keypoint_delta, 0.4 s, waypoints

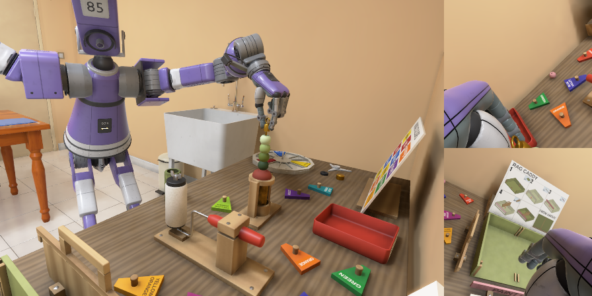R -486 0 479, 0 100 0, 55 0 -83, 96, tips 15 -12 123, 21 106 124, 4 106 125, -13 107 122. L 126 117 659, 1 100 -3, -63 3 77, 5, tips 15 -32 124, 16 -59 126, 6 -44 67, -10 -41 59. Base. Camera 1144, 1 27 96, 100 -5 0

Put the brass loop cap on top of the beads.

R500500500 L500510500502501496496501503t501492498i501507498m500500500r500500500 B500500500
